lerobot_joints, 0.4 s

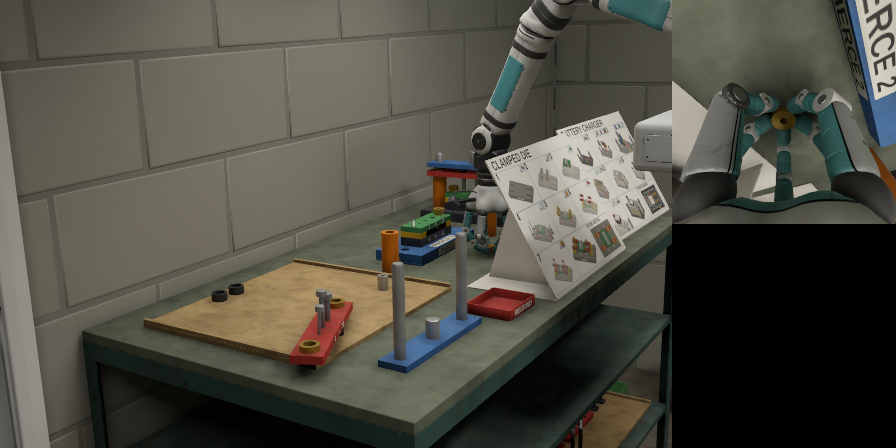R joints 17 62 90 1 28 67, 599 -161 14, 1 0 -100, 10 -99 0, 27, tips 0 -23 144, 18 -6 144, 12 16 144, -12 17 143, -20 -7 144. Torso joints 863. Base. Camera -247 1588 544, 58 -78 -23, -81 -58 -4
{"j1.pos": 16.8, "j2.pos": 61.7, "j3.pos": 89.7, "j4.pos": 0.5, "j5.pos": 27.6, "j6.pos": 67.0, "grip.pos": 17, "thumb_x.pos": 0.0, "thumb_y.pos": -23.2, "thumb_z.pos": 143.9, "index_x.pos": 18.2, "index_y.pos": -6.1, "index_z.pos": 143.7, "middle_x.pos": 11.6, "middle_y.pos": 16.3, "middle_z.pos": 143.7, "ring_x.pos": -12.3, "ring_y.pos": 16.8, "ring_z.pos": 143.5, "little_x.pos": -20.0, "little_y.pos": -6.8, "little_z.pos": 143.7, "t1.pos": 863.1, "forward.pos": 0.0, "left.pos": 0.0, "turn_left.pos": 0.0}

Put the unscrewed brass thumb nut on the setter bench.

{"j1.pos": 16.7, "j2.pos": 60.7, "j3.pos": 90.4, "j4.pos": 0.5, "j5.pos": 27.9, "j6.pos": 67.0, "grip.pos": 12, "thumb_x.pos": 0.0, "thumb_y.pos": -22.2, "thumb_z.pos": 143.8, "index_x.pos": 16.2, "index_y.pos": -5.1, "index_z.pos": 142.6, "middle_x.pos": 10.0, "middle_y.pos": 13.8, "middle_z.pos": 142.5, "ring_x.pos": -11.3, "ring_y.pos": 15.8, "ring_z.pos": 143.2, "little_x.pos": -18.2, "little_y.pos": -5.9, "little_z.pos": 142.9, "t1.pos": 863.2, "forward.pos": 0.1, "left.pos": 0.1, "turn_left.pos": 0.0}
